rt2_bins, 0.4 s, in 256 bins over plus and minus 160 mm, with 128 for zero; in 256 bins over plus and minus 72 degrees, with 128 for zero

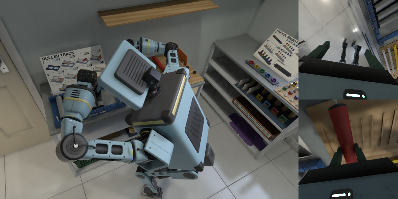R 467 -494 838, 0 -1 -100, -71 -71 0, 37. L 413 128 1065, 0 0 -100, 0 -100 0, 110. Base. Camera -7 665 1880, 16 -64 -75, -95 -31 7

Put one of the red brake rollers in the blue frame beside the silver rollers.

0 124 188 166 129 128 127 192 128 128 128 128 128 128 0 128 128 128
